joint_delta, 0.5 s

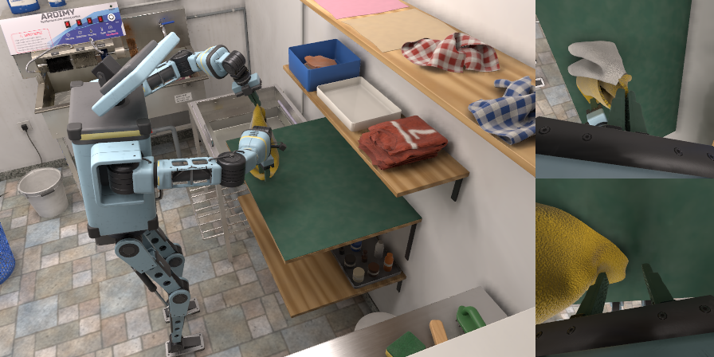R joints 89 8 -96 66 -95 77 52, 516 -11 924, 1 5 -100, 14 -99 -5, 50. L joints 104 31 -78 93 76 -93 130, 550 148 1176, 38 -1 -92, 87 -32 37, 3. Torso joints 512. Base. Camera 154 -1411 2092, 20 75 -64, 95 -30 -5

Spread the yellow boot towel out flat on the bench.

R482485494477491481495489 L500500500499501499500497 B500500500
